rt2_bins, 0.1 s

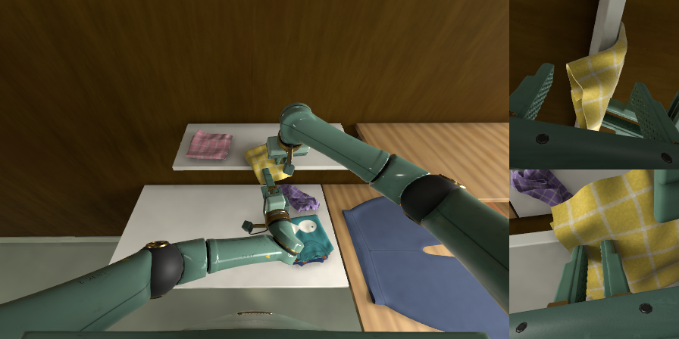R 553 -86 1178, 35 5 -94, -13 99 0, 16. L 495 -33 1141, 98 20 1, 0 -2 100, 80. Base. Head 0 48. Camera 92 0 1644, 67 0 -74, 0 -100 0

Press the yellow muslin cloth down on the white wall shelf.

0 128 128 128 128 128 128 219 131 129 128 128 128 128 70 128 128 128 128 128
